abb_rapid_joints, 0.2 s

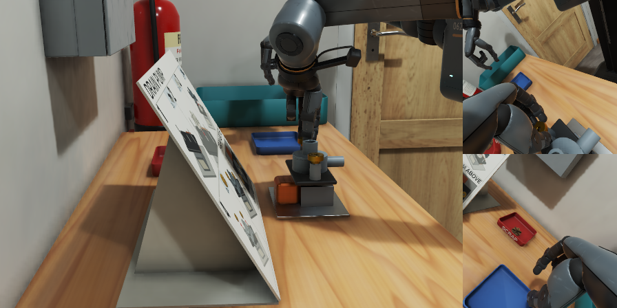R joints 71 89 -54 120 -102 72 -128, 509 -188 171, -1 0 -100, 100 0 -1, 14, tips 17 26 124, 25 67 125, 6 44 75, -13 40 66. L joints 88 67 -80 92 137 -74 -76, 550 150 108, 1 -1 -100, 37 93 0, 16, tips 18 -33 123, 25 -63 124, 6 -67 124, -14 -42 57. Torso joints 516. Camera 858 1059 341, -18 -95 -27, -98 19 -2
T_ROB_R: MoveAbsJ [71.1,89.2,-53.9,119.8,-102.5,71.9,-127.9], vmax, fine, tool0;
T_ROB_R: g_MoveTo 13.5;
T_ROB_R: Set_thumb [17.1,25.5,123.6];
T_ROB_R: Set_index [25.4,67.4,125.0];
T_ROB_R: Set_middle [5.6,43.7,74.7];
T_ROB_R: Set_ring [-13.1,40.5,66.4];
T_ROB_L: MoveAbsJ [87.7,67.2,-80.3,92.3,137.2,-74.1,-75.8], vmax, fine, tool0;
T_ROB_L: g_MoveTo 16.0;
T_ROB_L: Set_thumb [17.7,-32.6,122.9];
T_ROB_L: Set_index [25.0,-63.2,123.9];
T_ROB_L: Set_middle [5.6,-67.0,123.9];
T_ROB_L: Set_ring [-13.5,-42.4,56.8];
Set_torso [515.8];

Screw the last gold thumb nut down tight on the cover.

T_ROB_R: MoveAbsJ [71.2,89.4,-53.8,120.0,-102.2,72.0,-127.9], vmax, fine, tool0;
T_ROB_R: g_MoveTo 13.6;
T_ROB_R: Set_thumb [17.0,25.1,123.5];
T_ROB_R: Set_index [25.3,67.5,125.1];
T_ROB_R: Set_middle [5.6,43.7,74.1];
T_ROB_R: Set_ring [-13.2,40.4,66.2];
T_ROB_L: MoveAbsJ [88.4,55.9,-78.5,79.5,136.9,-95.0,-99.4], vmax, fine, tool0;
T_ROB_L: g_MoveTo 1.5;
T_ROB_L: Set_thumb [18.3,-48.4,117.7];
T_ROB_L: Set_index [24.6,-57.1,122.2];
T_ROB_L: Set_middle [5.6,-58.3,120.6];
T_ROB_L: Set_ring [-13.3,-41.6,57.2];
